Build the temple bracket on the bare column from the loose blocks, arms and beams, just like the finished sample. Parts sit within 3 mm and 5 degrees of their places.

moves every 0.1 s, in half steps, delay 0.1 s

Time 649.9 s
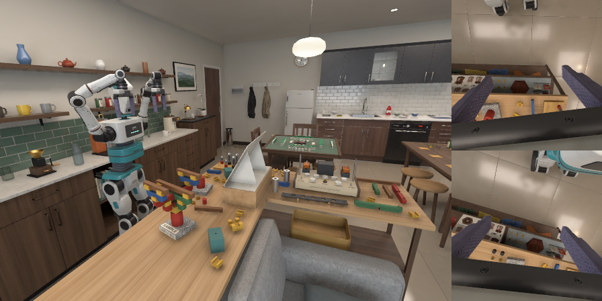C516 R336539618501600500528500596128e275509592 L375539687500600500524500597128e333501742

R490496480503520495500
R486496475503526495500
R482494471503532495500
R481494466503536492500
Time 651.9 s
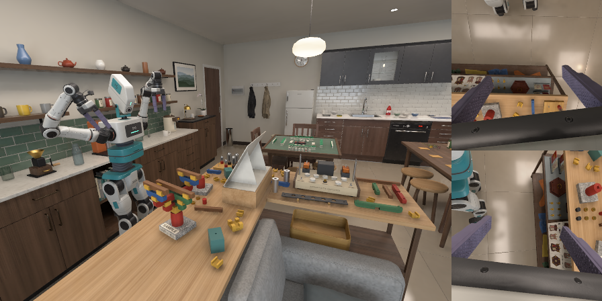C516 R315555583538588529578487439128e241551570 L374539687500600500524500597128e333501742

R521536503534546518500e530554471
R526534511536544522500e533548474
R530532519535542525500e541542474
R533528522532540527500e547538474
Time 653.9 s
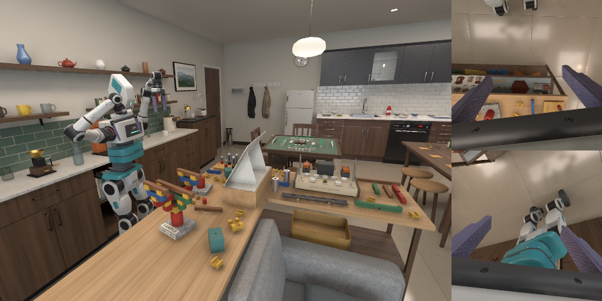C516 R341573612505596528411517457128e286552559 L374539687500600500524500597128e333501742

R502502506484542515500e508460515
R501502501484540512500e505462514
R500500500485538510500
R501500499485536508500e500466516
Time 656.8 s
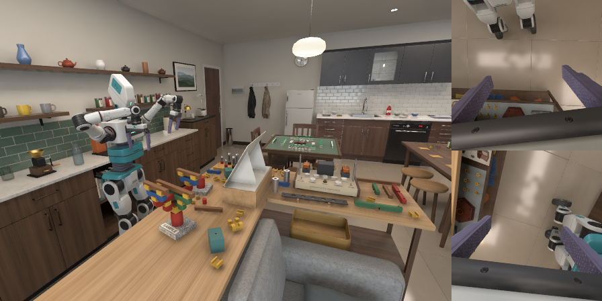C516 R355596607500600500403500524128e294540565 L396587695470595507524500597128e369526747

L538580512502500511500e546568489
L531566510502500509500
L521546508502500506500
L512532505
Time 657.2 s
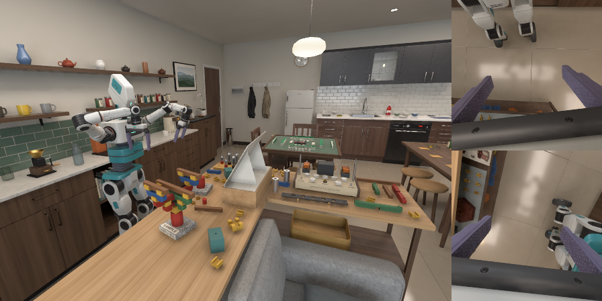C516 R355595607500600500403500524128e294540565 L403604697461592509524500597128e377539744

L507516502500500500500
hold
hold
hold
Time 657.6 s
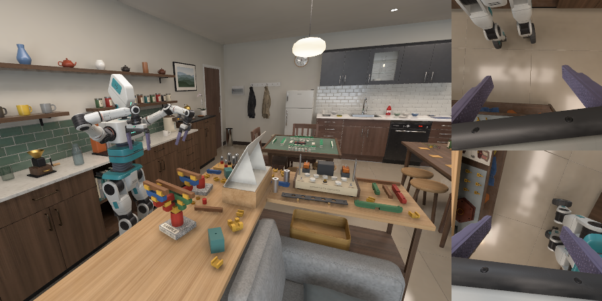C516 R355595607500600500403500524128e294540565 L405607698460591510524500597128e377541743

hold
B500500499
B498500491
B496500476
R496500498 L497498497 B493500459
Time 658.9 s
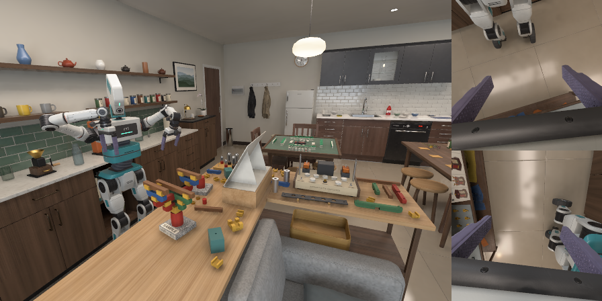C516 R312595590500600500418500557128e240540572 L390607657467591523556500583128e380541710

R504500502 B504500494
R504500502 B512500488
L501502499 B521500477
R499502496 B529499466
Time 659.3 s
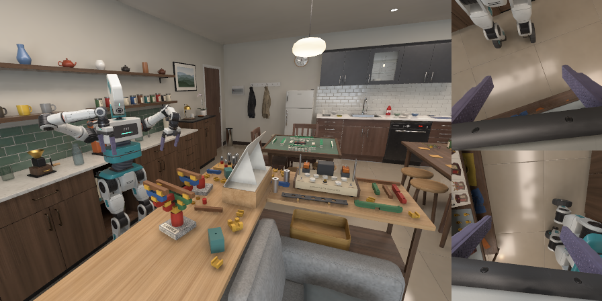C516 R312595586500600500420500560128e239540571 L393607651467591524560500580128e385541703

B536499457
L500500497 B542498449
B548497442
B554497436
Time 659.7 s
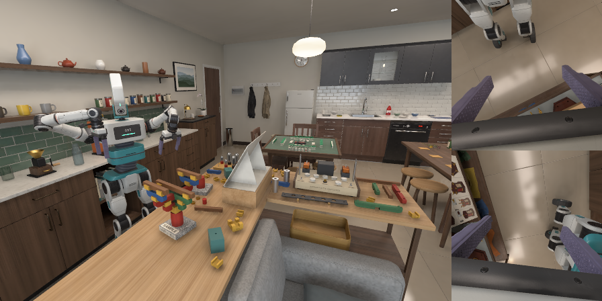C516 R308595570500600500430500572128e234540566 L398607621471591529571500570128e399541674

L497502497 B558497430
B561496426
L499500499 B564495424
B565495423
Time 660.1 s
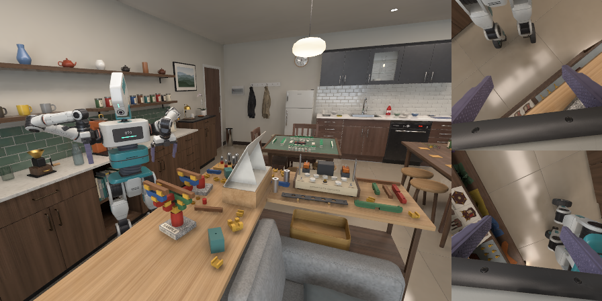C516 R299595548500600500448500585128e226540561 L398607577479591535585500552128e411541628

B565495422
R497500500 B564495423
B562496426
B559496430
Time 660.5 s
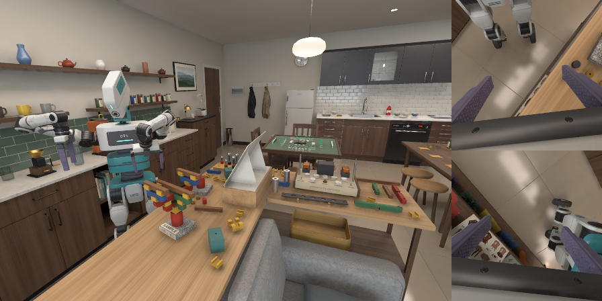C516 R286595529500600500467500594128e219540558 L389607537487591539594500533128e413541590

B555497434
B550497440
B545498447
R501498501 B538498455
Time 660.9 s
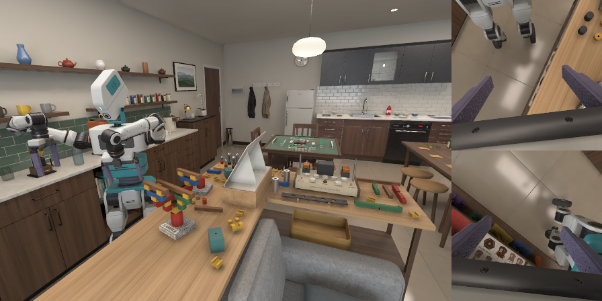C516 R269595513500600500488500599128e208540556 L372607498495591541599500512128e404541540

B530499463
L503498503 B523500473
B515500482
R503500500
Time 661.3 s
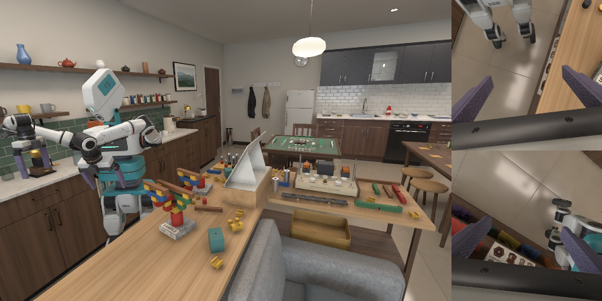C516 R261595507500600500497500600128e205540556 L362607484499591541600500503128e399541522

hold
L501498504
hold
hold
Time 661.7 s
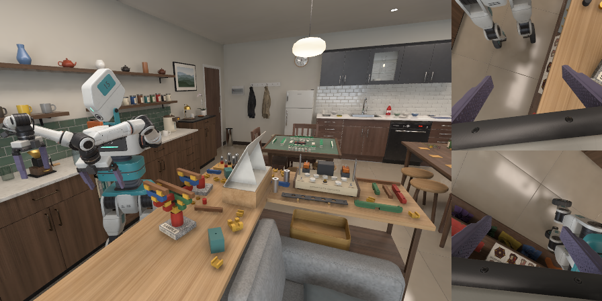C516 R261595508500600500498500600128e205540556 L362607484499591541600500503128e399541522

hold
hold
L500480500497494500460
L504458499496486498460
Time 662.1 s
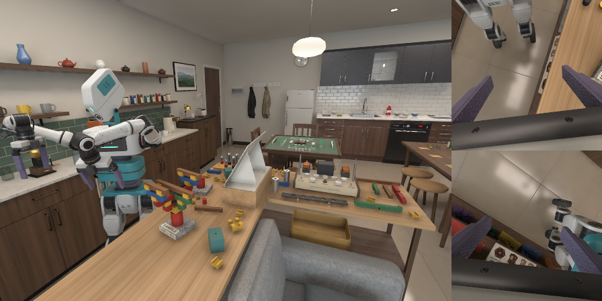C516 R261595507500600500498500600128e205540556 L362605484498592540600500505128e399540523

L517434498492476497460
L531418496487468498460
L560420495485460498500e555450550
L588434494483454499500e572456560
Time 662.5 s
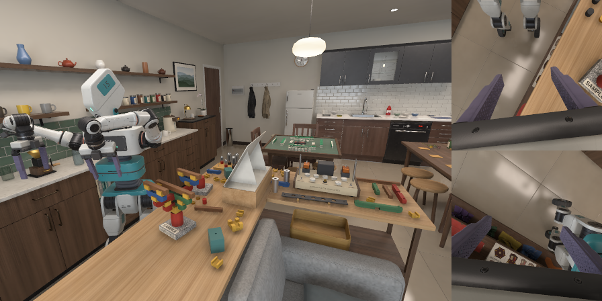C516 R261595508500600500498500600128e205540556 L370589483492595530596499528082e407530531

L605456492483450502500e591476561
L614476493483448502500e604500560
L618492492483446505500e607520560
L618498492483444507500e601532563
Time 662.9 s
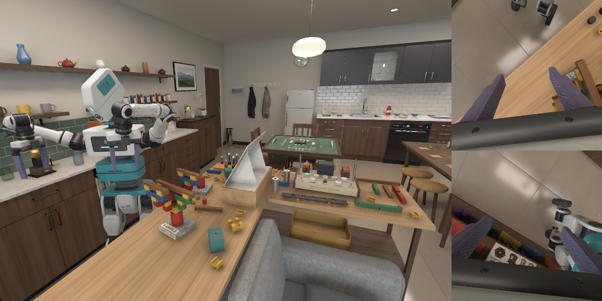C516 R261595508500600500498500600128e205540556 L395583481481598511577508564082e430529545

L618500492484442509500e591542564
L618498492485440510500e580546563
L620498490485440513500e571552562
L621498489486438515500
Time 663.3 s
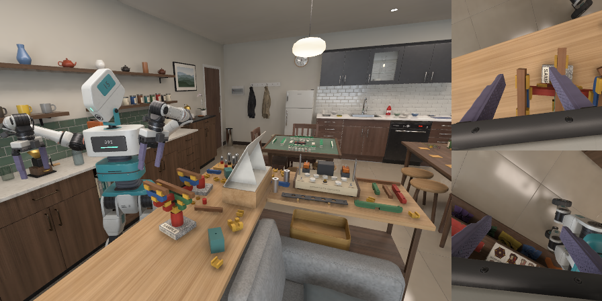C516 R261595508500600500498500600128e205540556 L421582479472595488539523589082e448540559

L621498492488438516500
L621498492488438516500e540548548
L622498490490438519500
L624498489492438521500
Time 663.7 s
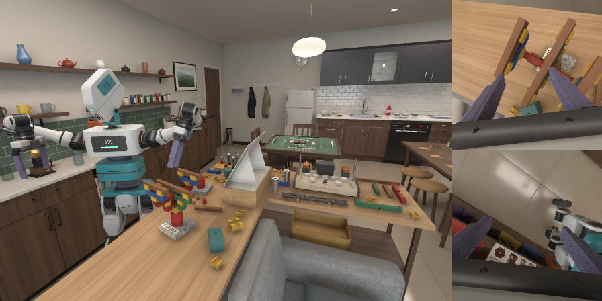C516 R261595508500600500498500600128e205540556 L449582477470589465489533594082e457550569

L624498492493436519500
L624498492493436519500
L625500493496438520500
L626504495499438520500
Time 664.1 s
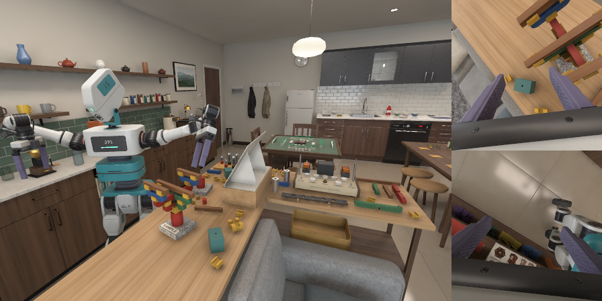C516 R261595508500600500498500600128e205540556 L473581476476583450446532578082e459554573

L624518495502438520500
L618536494503438519500
L601564496505440517500
L581586495506442516500
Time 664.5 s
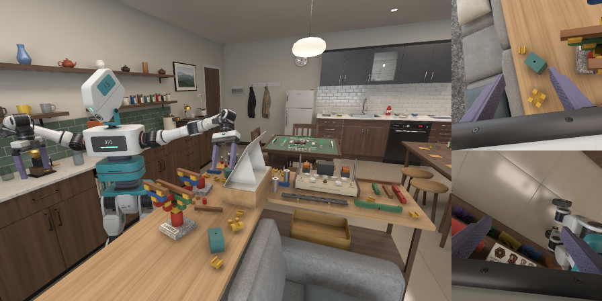C516 R261595508500600500498500600128e205540556 L502590476490581443409517539082e458555565

L560606498508442515500
L534618499509444513500
L517622501512448511500
L506622500512450511500
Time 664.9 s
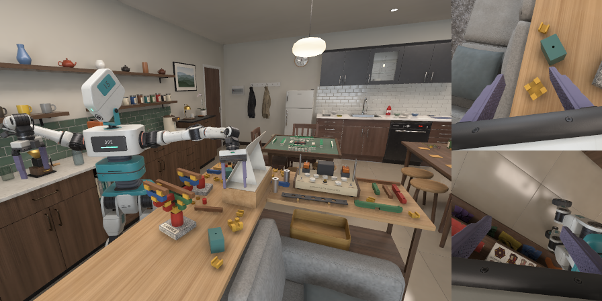C516 R261595508500600500498500600128e205540556 L512615476505585448400505498082e460563568

L501618501514456509500
L501606504512462508500
L500586503511470506500
L500566503508478503500
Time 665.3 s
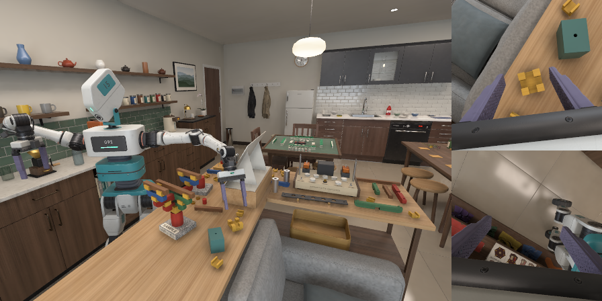C516 R261595508500600500498500600128e205540555 L512639477513590459405500469082e460568564

L500544503504486502500
L500524500501492501500
L500510500
hold
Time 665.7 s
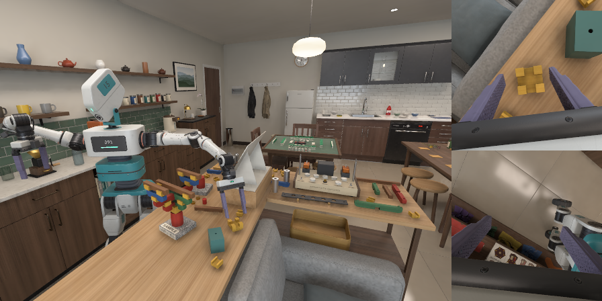C516 R261595508500600500498500600128e205540556 L512645477515591462408500461082e459570562

hold
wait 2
L496520501
L493542501500502500500
L496556501
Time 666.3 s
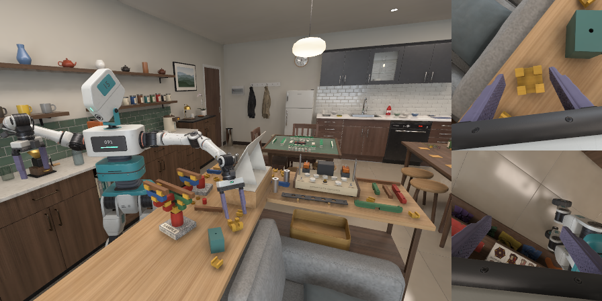C516 R261595508500600500498500600128e205540555 L512648477515591462408500462082e459572562

L499556501500502500500
L500542500
L499524499
hold
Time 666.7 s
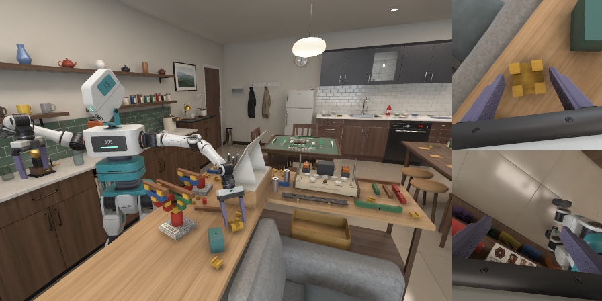C516 R261595508500600500498500600128e205540556 L511659477515591462407500463082e458576560

hold
hold
L501500501500500500463
hold
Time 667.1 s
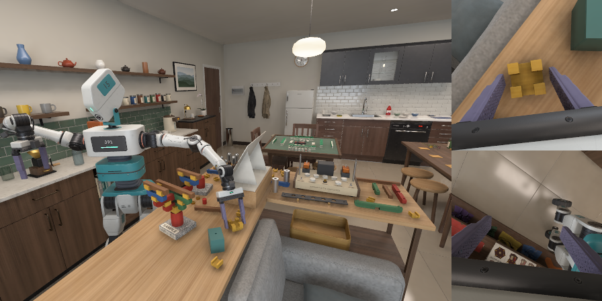C516 R261595508500600500498500600128e205540555 L511659477515591462407500463082e458576560

hold
hold
hold
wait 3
L500486500
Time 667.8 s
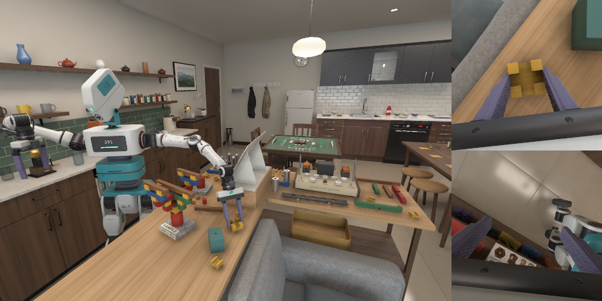C516 R261595508500600500498500600128e205540555 L511660477515591462407500463057e458576560

L500466500
L499438499500504500500
L499414499500508500500
L499392501500510500500
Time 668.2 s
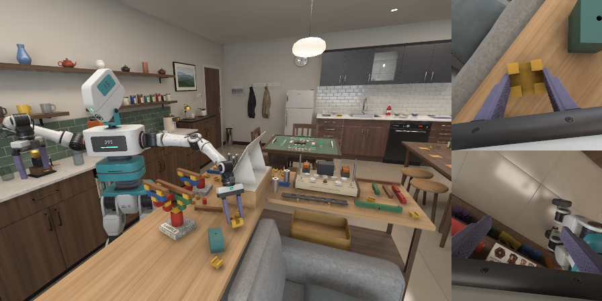C516 R261595508500600500498500600128e205540555 L511649477514591462406500465057e459571563

L497378500500512500500
L497372500500514500500
L497372500501514499500
L496372498501516499500
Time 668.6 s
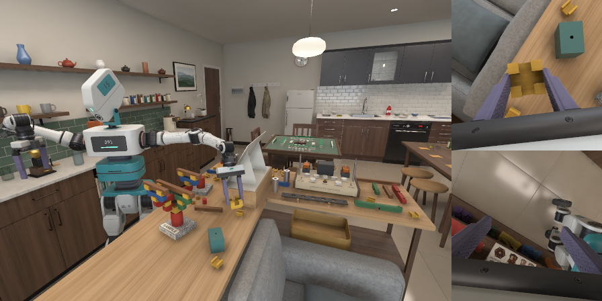C516 R261595508500600500498500600128e205540555 L511622477511591460403500474057e459563564

L487372498501516501500
L467378499501518501500
L446388500501518499500
L428412500500516500500
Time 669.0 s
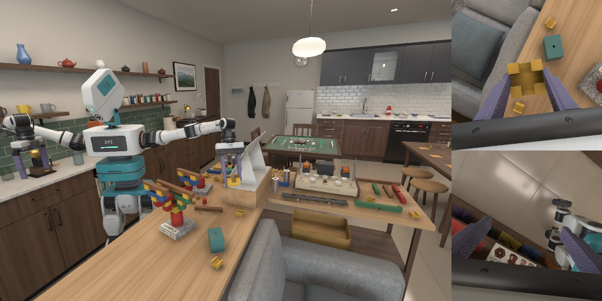C516 R261595507500600500498500600128e205540555 L506594477505591460401500487057e454552559

L413438502500514500500
L401462503500516500500e518492551
L382478503500518503500
L369492503500518503500
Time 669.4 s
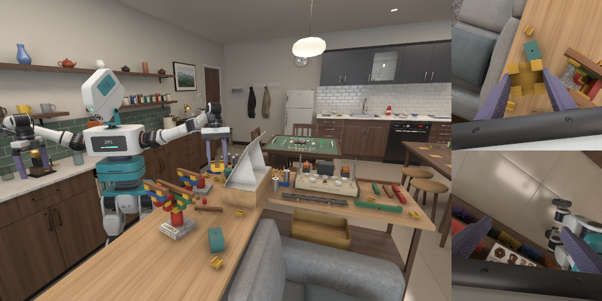C516 R261595508500600500498500600128e205540555 L486582478502591459400501499057e458551570

L367498503501516501500
L367502503503516503500
L367502503501516504500e501496507
L381502504500514503500
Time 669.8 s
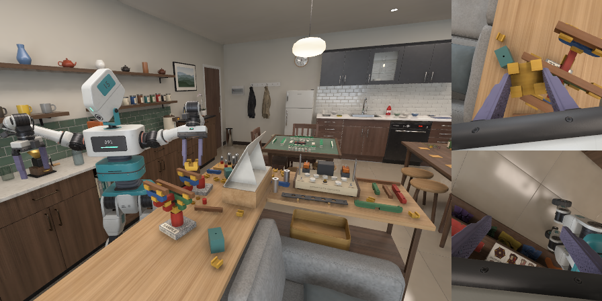C516 R261595508500600500498500600128e205540555 L460581478498591459400502509057e459553573

L401502503500510503500
L423502501501508504500
L445502501
L466502501501502501500
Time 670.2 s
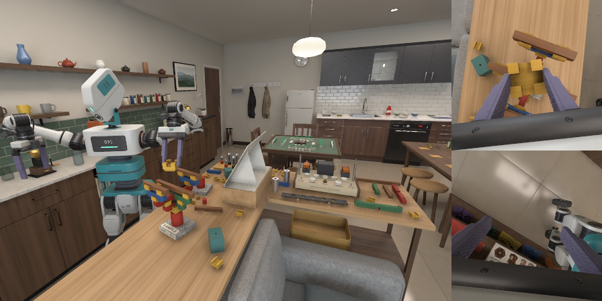C516 R261595507500600500498500600128e205540555 L437581479493591460401500517057e458551572

L486502499500502500500
L497500500
hold
hold
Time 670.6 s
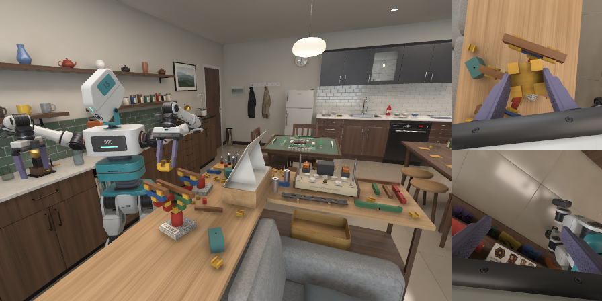C516 R261595508500600500498500600128e205540555 L434581479493591460402500518057e458550572

B497500497
B489500487
B478500473
L497496503 B466501460
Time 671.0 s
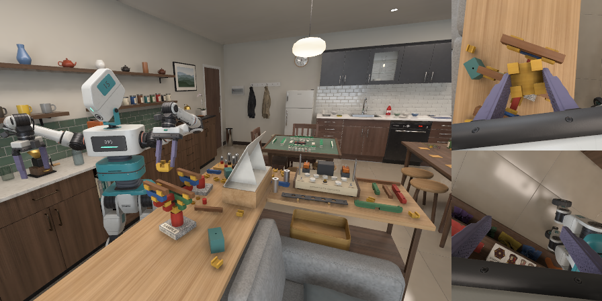C516 R259596512500600500500500600128e203540565 L431582479491591460402500521057e457550571

R497498505 B457502449
B449503440
R500500503 L499500501 B444504433
B441504429
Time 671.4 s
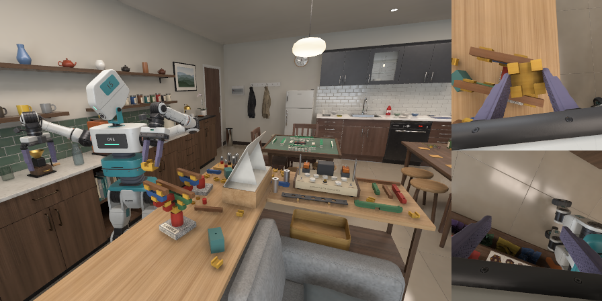C516 R246596545500600500517500599128e200540610 L409581483485591462407500537057e450550570

B441504428
B443504430
L501500499 B446503435
B452503442
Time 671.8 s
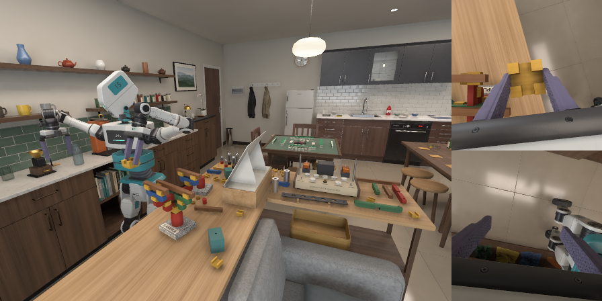C516 R237595591500600500538500592128e206540664 L383581495477591466417500556057e442550569

L501500499 B461502451
B470501463
B481501477
R499500496 L501502499 B492500491
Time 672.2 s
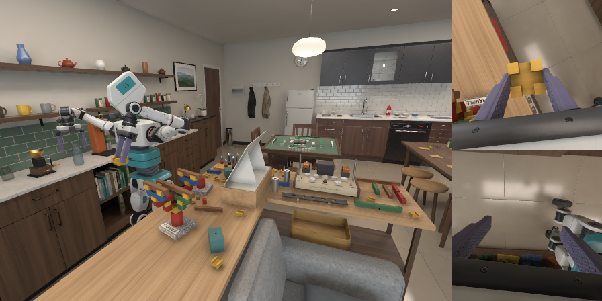C516 R237595620500600499551500586128e215540692 L369581504473591470426500567057e438550570

R500500494 L503502497 B493500506
B484499522
R504498502 L505498503 B470499536
B458498549
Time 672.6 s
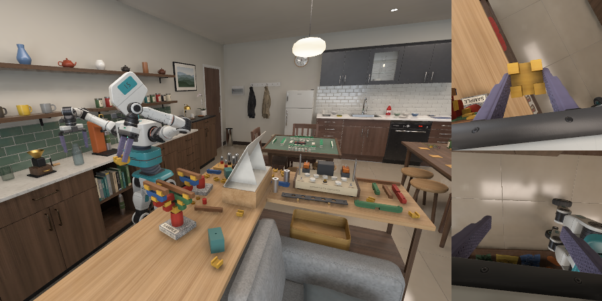C516 R241596620500600500548499588128e217540690 L377582509474592469424500565057e447550582

L507496505 B449498559
R500500500 B444497566
B442496568
R500500500 L500498503 B444496566
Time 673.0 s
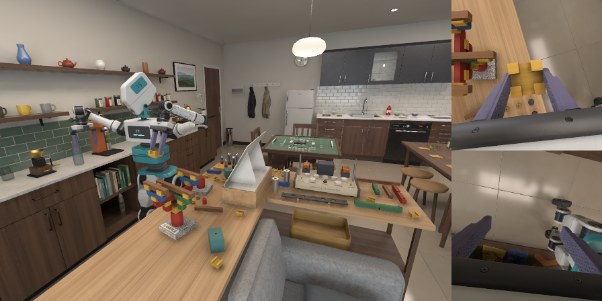C516 R263595623500600500530500595128e225540686 L417581540480591464413500549057e472551627

B449497561
B457498552
R499502499 B468499540
L496502496 B480499525
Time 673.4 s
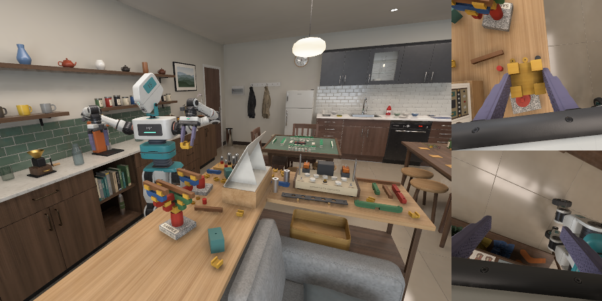C516 R281595629500600500513500599128e233540684 L448581576486591461406500533057e486551666

R497502497 B492499510
R495502497 L495502494
hold
hold
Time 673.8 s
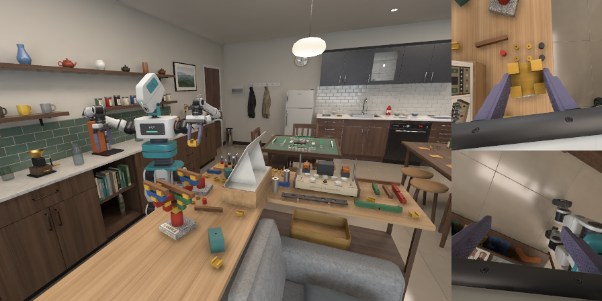C516 R283595630500600500510500600128e233540685 L451581581488591461405500530057e486550670

hold
hold
hold
hold
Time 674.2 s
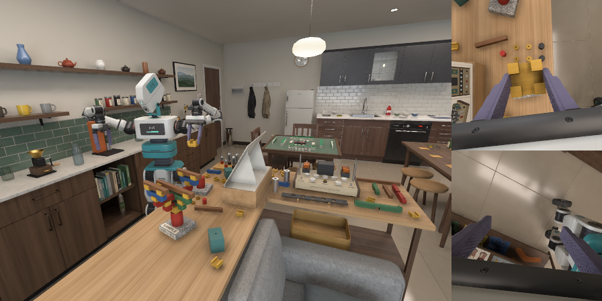C516 R283595630500600500510500600128e233540685 L451581581488591461405500530057e486550670

L504518504
L509540510
L516566515
L519586518
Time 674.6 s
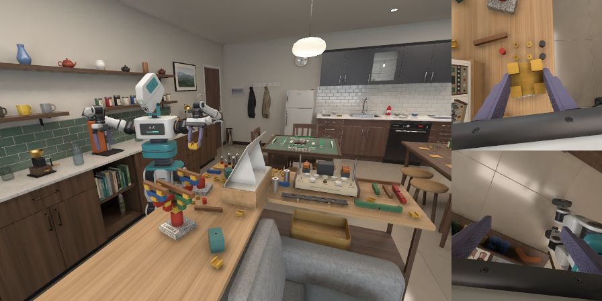C516 R283595630500600500510500600128e233540685 L453590583488591461405500530057e489556673

L523602523
L524610524
L523606523
L519594518
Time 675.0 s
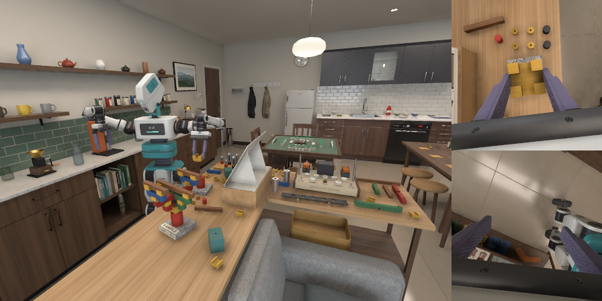C516 R283595630500600500510500600128e233540685 L458613588488591461405500530057e494569682

L512576513
L505558509
L503536503
L501520501
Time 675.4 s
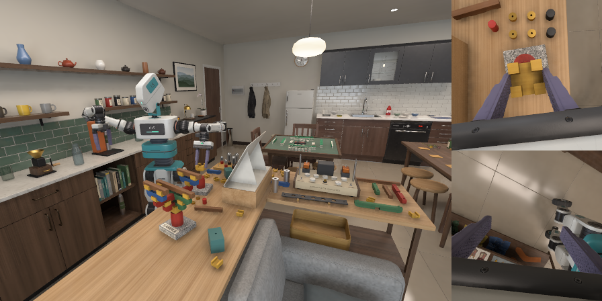C516 R283595630500600500510500600128e233540685 L460627590488591461405500530057e495574686

hold
hold
hold
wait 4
L495502483500498500500
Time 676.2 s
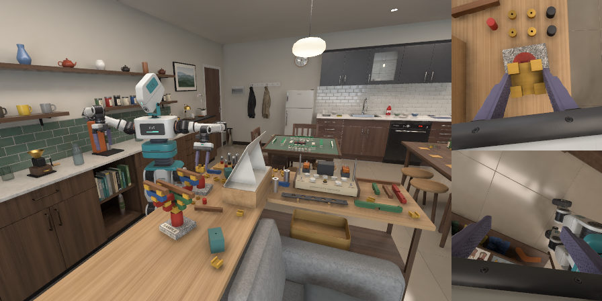C516 R283595630500600500510500600128e233540685 L460628590488591461405500530057e495574686

L493504468
L494506466500498500500
L495504470
L496502480
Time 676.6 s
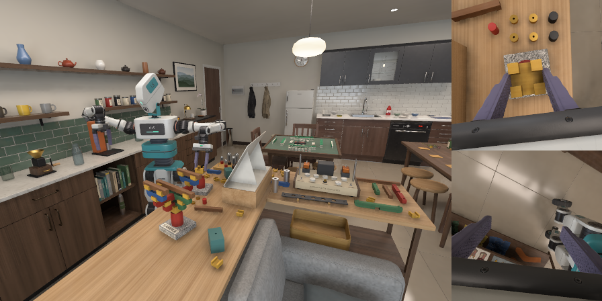C516 R283595630500600500510500600128e233540685 L459629584488591461404500529057e493570679

L498504491
L499504496
L499506499
L500510500
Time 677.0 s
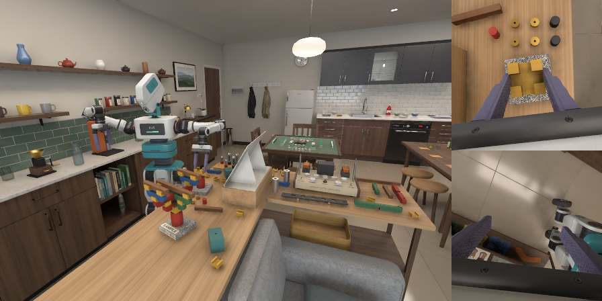C516 R283595630500600500510500600128e233540685 L458630582488591461404500528057e493569678

L500512500
L500512500
L500512500
L500508500
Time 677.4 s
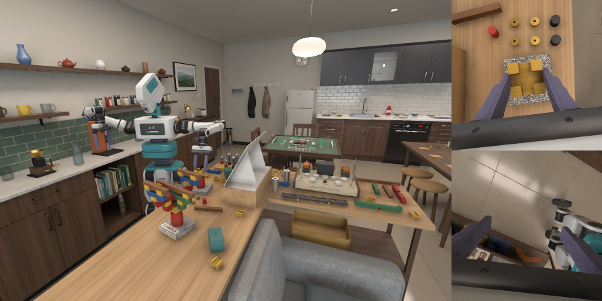C516 R283595630500600500510500600128e233540685 L458632582488591461404500528057e493570678

hold
hold
L500502500
L500506500
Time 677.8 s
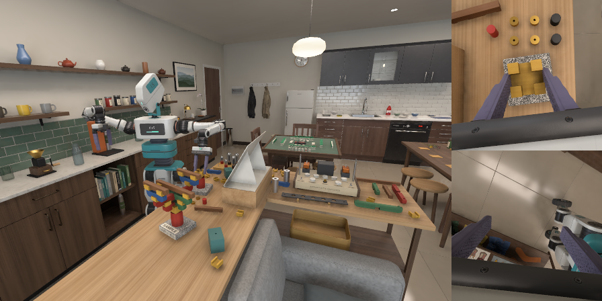C516 R283595630500600500510500600128e233540685 L458633582488591461404500528057e493570678

L500510500
L500508500
L500504500
hold
